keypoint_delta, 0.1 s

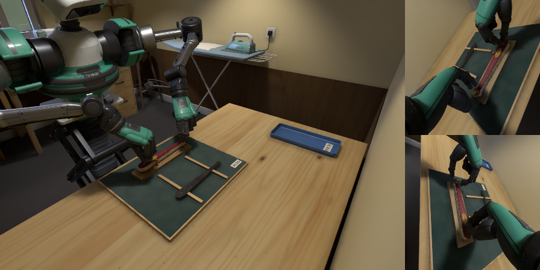R -188 437 581, 0 100 0, 98 0 19, 0, tips 15 41 124, 24 50 125, 7 50 126, -10 41 60, -22 40 55. L -82 438 717, -1 100 2, -32 -2 95, 28, tips 15 -25 124, 24 -69 125, 6 -69 125, -10 -40 66, -22 -39 60. Base. Camera 508, 0 52 85, 100 1 0

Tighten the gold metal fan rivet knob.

R500500500t500504499i500498500m500498499r500500500l500500500 L500498500486501482519500514t500500500i500500500m500500500r500500500l500500500 B500500500
